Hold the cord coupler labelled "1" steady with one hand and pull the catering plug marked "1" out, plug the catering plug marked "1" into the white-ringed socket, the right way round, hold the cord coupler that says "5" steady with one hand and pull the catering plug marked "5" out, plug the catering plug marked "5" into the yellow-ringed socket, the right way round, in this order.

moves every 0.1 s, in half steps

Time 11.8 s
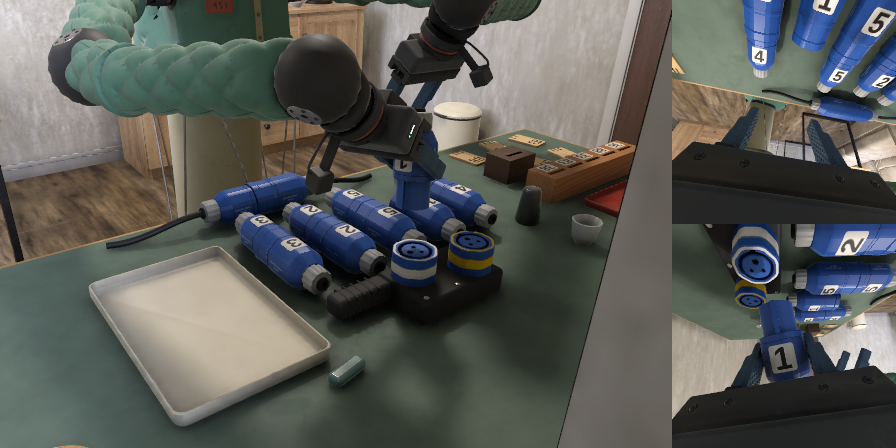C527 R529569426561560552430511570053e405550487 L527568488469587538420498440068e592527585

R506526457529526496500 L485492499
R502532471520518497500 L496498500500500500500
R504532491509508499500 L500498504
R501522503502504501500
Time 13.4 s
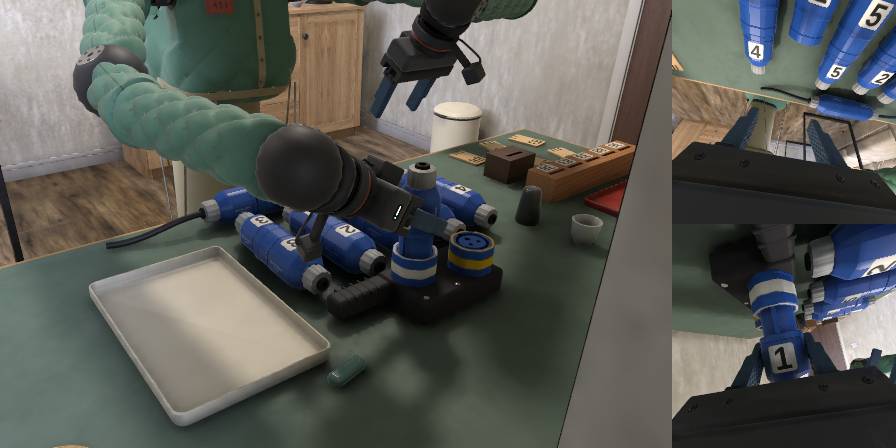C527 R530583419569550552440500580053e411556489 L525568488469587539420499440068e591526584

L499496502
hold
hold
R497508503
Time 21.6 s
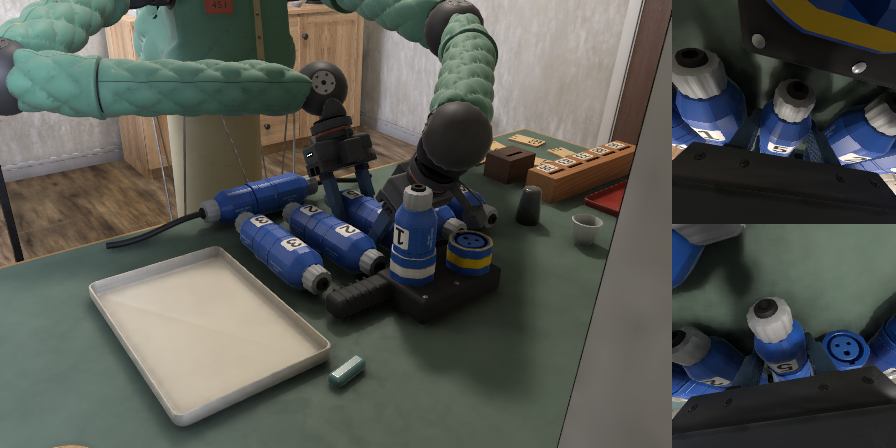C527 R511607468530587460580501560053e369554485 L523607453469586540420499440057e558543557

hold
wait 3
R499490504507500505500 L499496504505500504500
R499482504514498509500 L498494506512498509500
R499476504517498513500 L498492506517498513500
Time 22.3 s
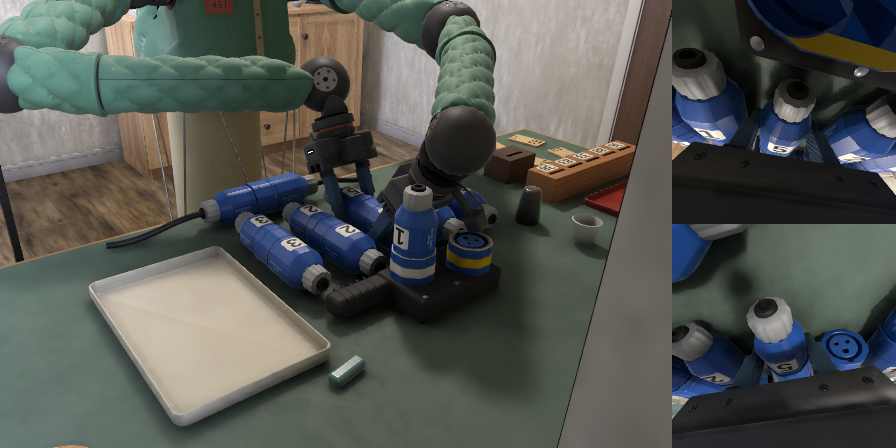C527 R511606468527590465579500561053e370552485 L523607453466583544421500439057e556545555

R497476507517500511500 L497492507515500510500
R492480514511500506500 L499492508511500506500
R486486520
R483488528
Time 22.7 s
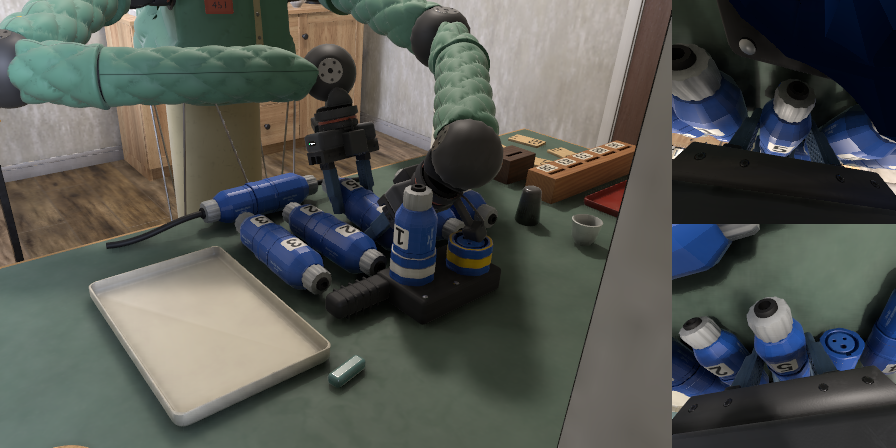C527 R510603469522594472579499561053e372550484 L521606454462577551420501439057e552546553

R481486533 L509496499498498499500
R477486538
R476486540
R477486538
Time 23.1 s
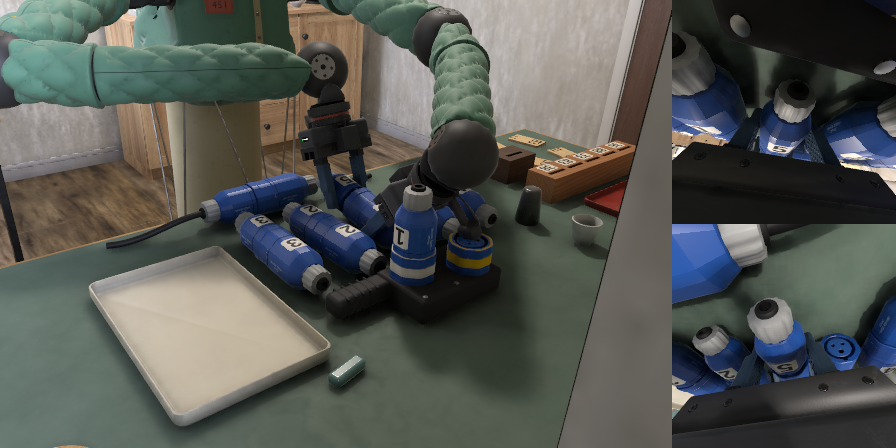C527 R507603473523593471579500561053e369551484 L520606455461576552420500439057e552547554

R478486536
R483488528
hold
R501496503
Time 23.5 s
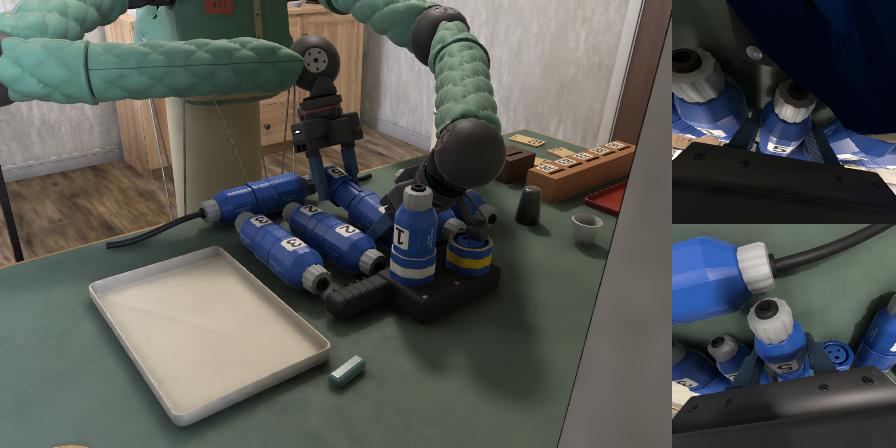C527 R504601477522593472579499561053e366550485 L523606454462578550421500439057e551546553

hold
hold
hold
R500494504
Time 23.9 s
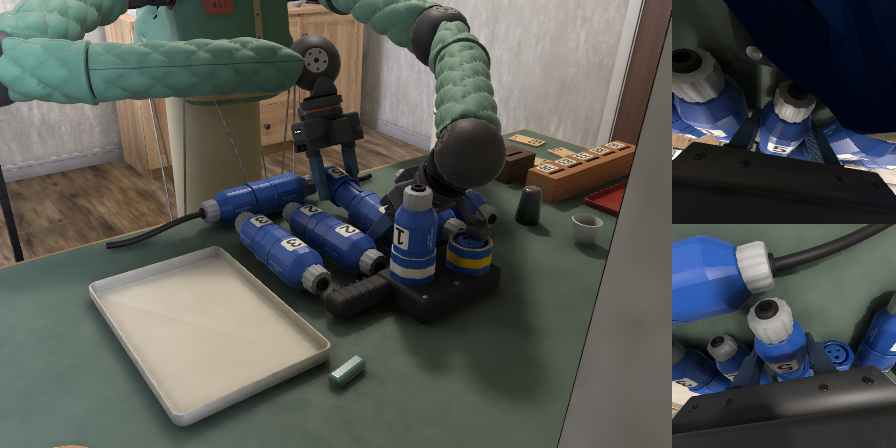C527 R504601477522593472579500561053e366550485 L523606454462578550421500439057e551546553

R502494505
R503496503
hold
hold
hold
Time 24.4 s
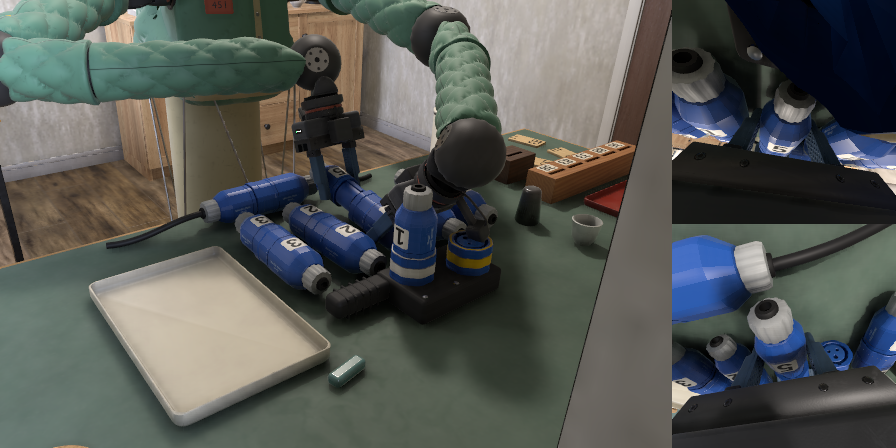C527 R505601477522593472579499561053e367550485 L523606454462578550421500439057e551546553

R500476504 L501498503493500495500
R501454503499498502500 L502500501486500491500
R500428500496494505500e515460493 L504500501483500489500
R501420498492486510500 L502498501486500492511
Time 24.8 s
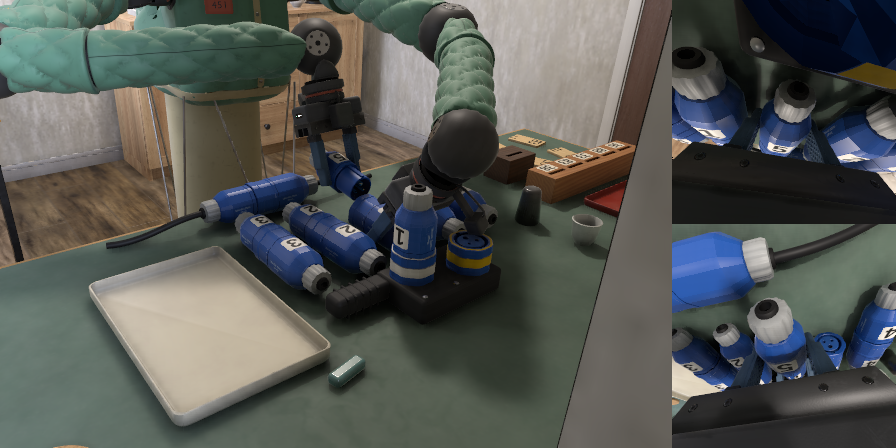C527 R504593477521593471578501563053e367545484 L523607453466584543421500439057e556545556

R499432491487474517500 L502498501491500495500
R499454487482464525500 L499496502
R497470484479458528500
R499478485477456528500 L501494503e474500484
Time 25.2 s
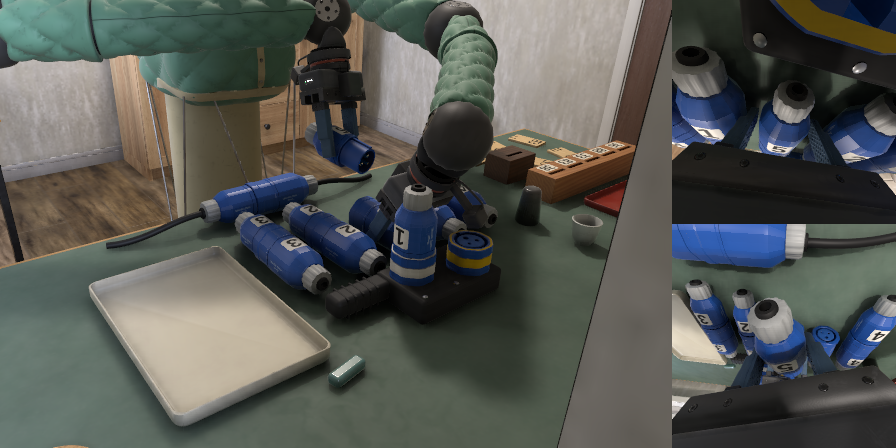C527 R504582474514592464558522579053e371534482 L523607453469586540421500439068e558544557

R500480483477458528500 L504480500
R503480482477458528500 L508458495
R505482482479458526500 L515436489
R506482479479458526500 L522422491
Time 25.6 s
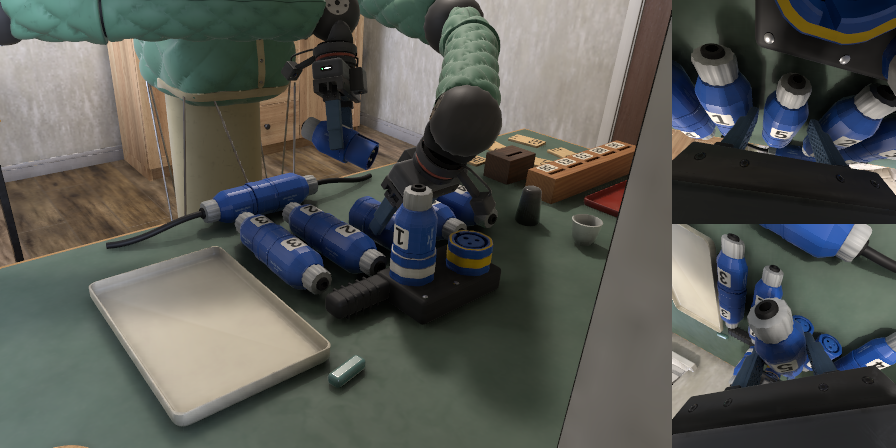C527 R505579470509588453524544587053e374526482 L525599451468586540421499439068e557540555

R508482478479458528500 L542428520498500499500e512470507
R512482479477458528500 L560450555496502499500e559478537
R519482477477458528500e523466502 L572468581497502497500
R520484475477458528500 L567484594497502497500
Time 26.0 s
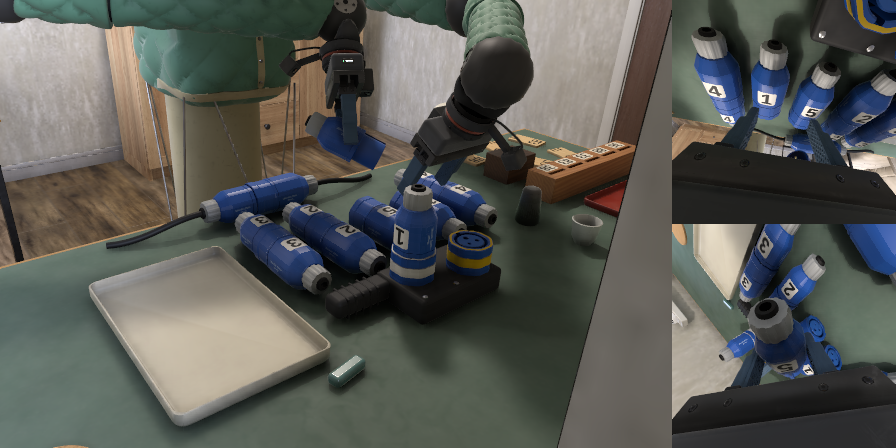C527 R507577464508581442485559579053e378517482 L536588460470587539420500440068e572533565

R520482471477458528500 L563484599
R520486471479458528500 L558484601
R525486469479458526500 L548482604e569502577
R528486466477458526500 L536478608
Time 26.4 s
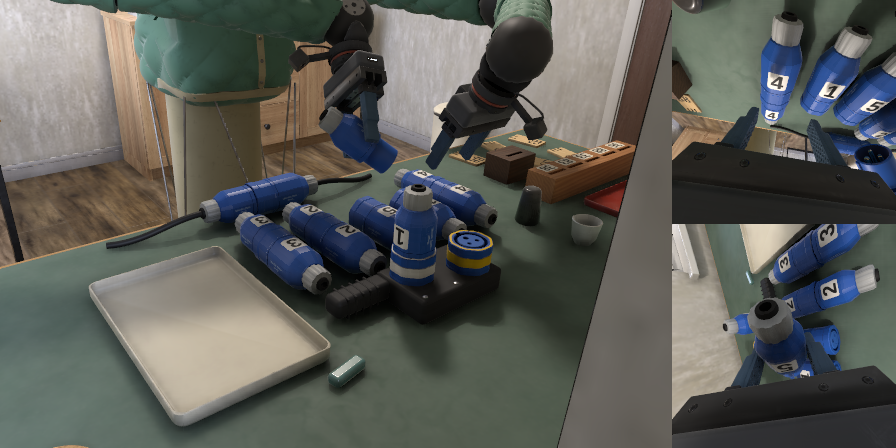C527 R512574457512572432450564559053e381509483 L549585481471588538420499440068e592532585

R531488465477458528500 L521474598503498503500
R533490463477458528500 L507478582505498504500
R536490462477458526500 L501482558505500504500
R539492459477458526500 L498486540505500504500
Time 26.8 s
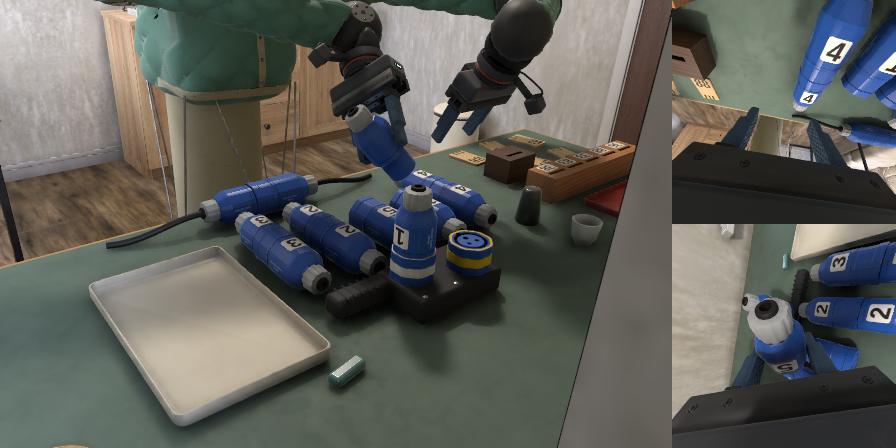C527 R519572450520564426425559531053e386504484 L552581498469587539421499439068e603531600

R542490458479458526500 L495490519
R543490459479458528500
R546492458477458528500 L497496501
R547494456477458526500e542490507
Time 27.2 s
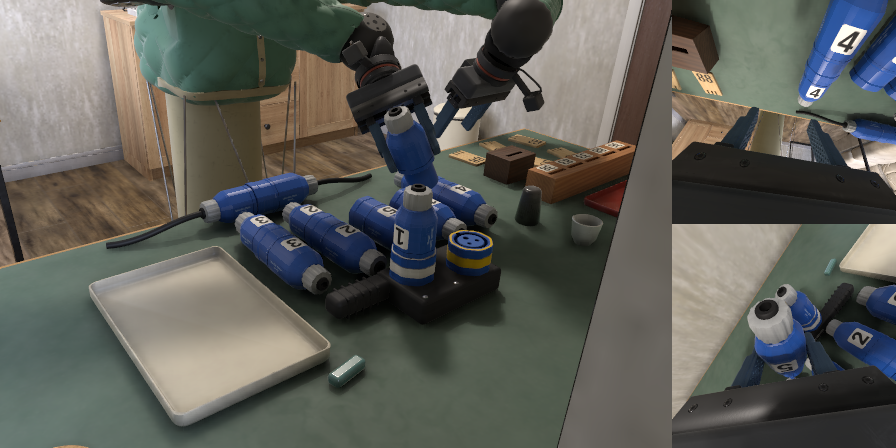C527 R530571439532556424409540491053e391500486 L552580501468586540421499439068e604532602

R549494456477458526500 Le491500484
R550494457479458526500
R553494456479458526500 L497496501
R551496455477460526500e558496509
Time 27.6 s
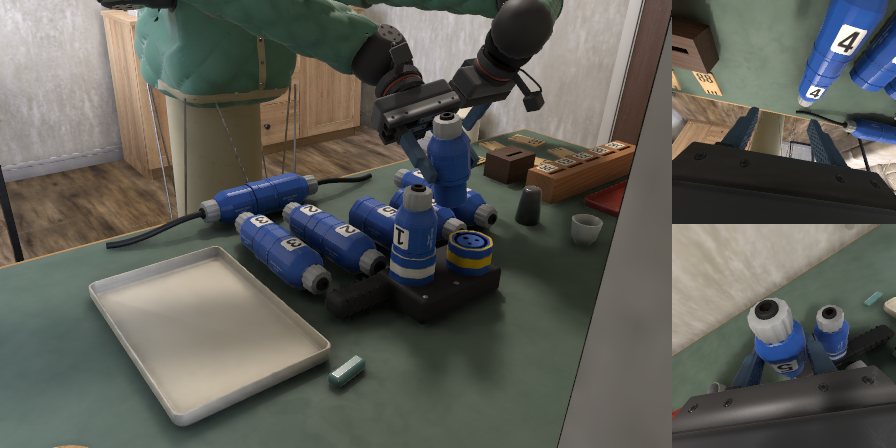C527 R542571429545552428411517457053e399496488 L552580501468586540421499439068e604531602

R541510464481468521500
R531520473487476517500
R516530485492484510500 L497498503
R502528494497494503500
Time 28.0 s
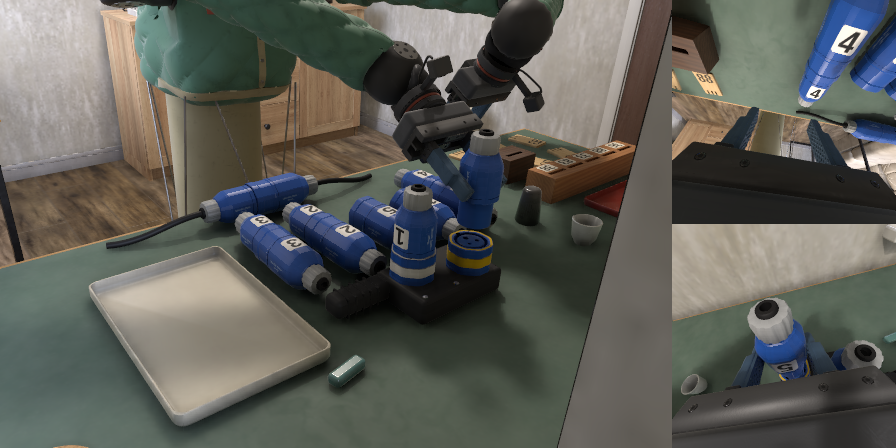C527 R549575422551551431420500440053e407496489 L552580501468586540421499439068e604530602

R497516501
hold
R497496503
hold
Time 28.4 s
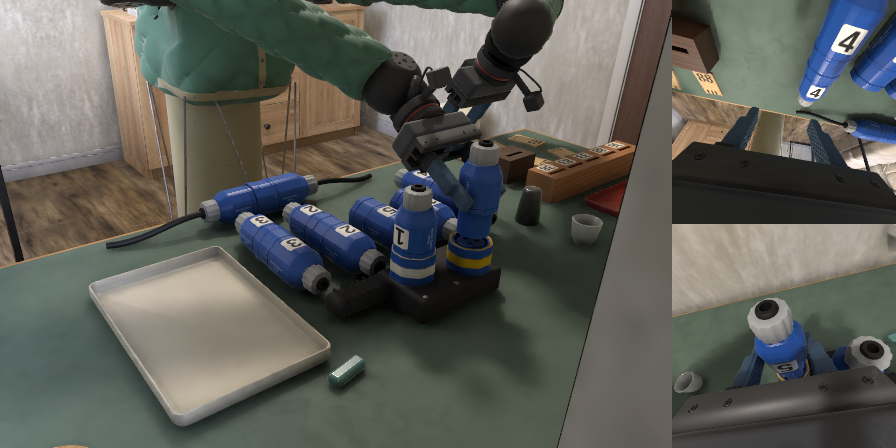C527 R549578422552551431420499440053e407498489 L552580501468586540421499439068e604530602

hold
hold
hold
R494496500 L496496499
R493496497
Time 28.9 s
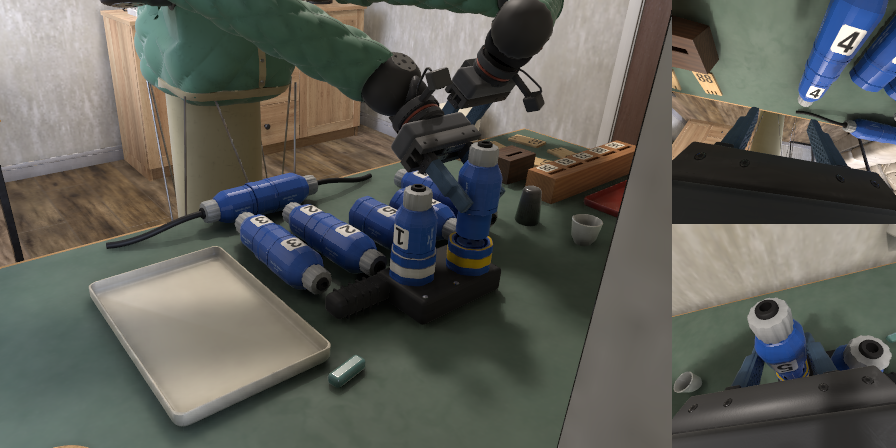C527 R549578422552551431420500440053e407498489 L552580501468586540421499439068e604530602

hold
L497498501
hold
R497498503
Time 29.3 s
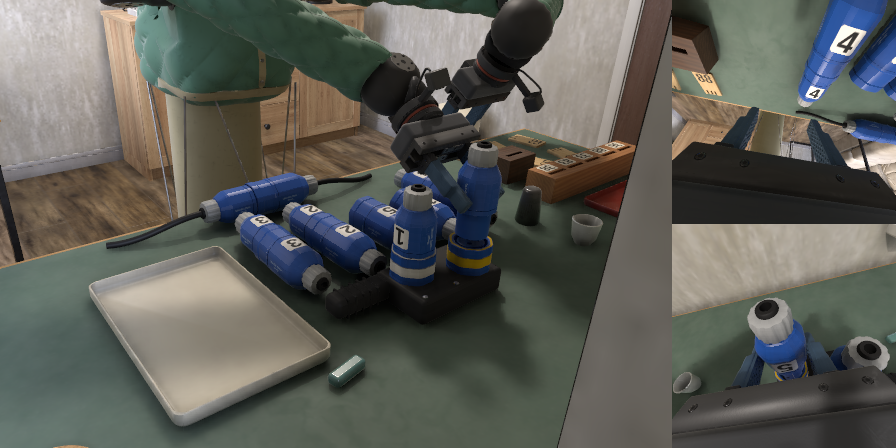C527 R549578421552551431420500440053e407498488 L552580501468586540421499439068e603530602

R498504506
R498510506
R499512504
R497512503
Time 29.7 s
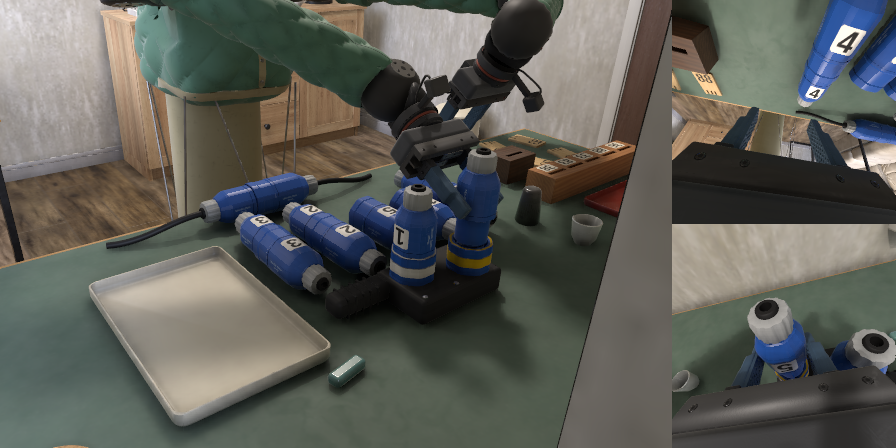C527 R549580422552551431420500440053e407500488 L552580501468586540421499439068e603530602

R497512503
R497510501
hold
hold
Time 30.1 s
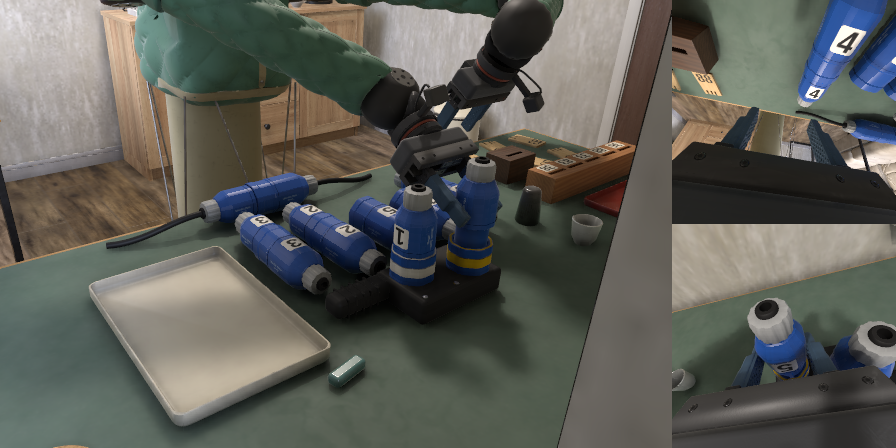C527 R549583422552551431420500440053e407502488 L552580501468586540421499439068e603530602

R497496503
hold
hold
R495508502
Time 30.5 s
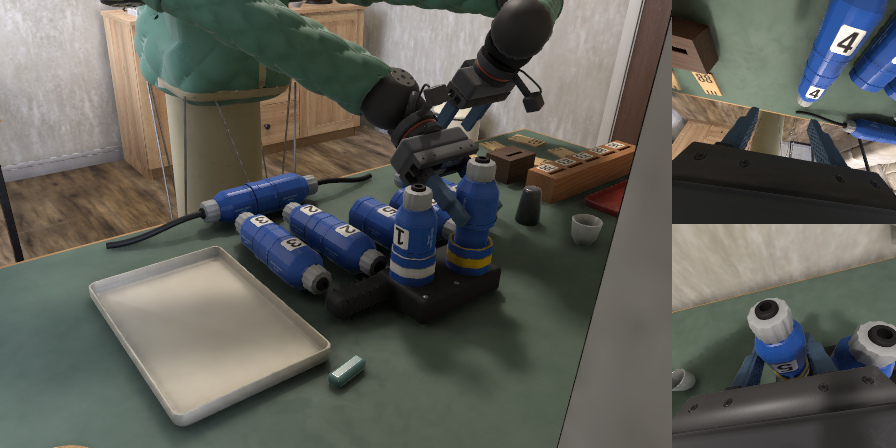C527 R549583422552551431420500440053e407502488 L552580501468586540421499439068e603530602

R495520502
R497526501
R497532501
R497542501
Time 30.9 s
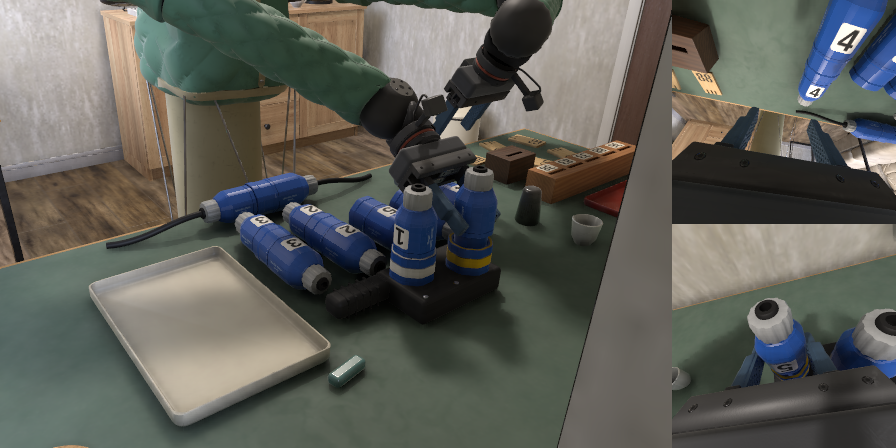C527 R549586422552550431420500440053e408505487 L552580501468586540421499439068e603530602

R496544500
R497554501
R497562501
R497560501
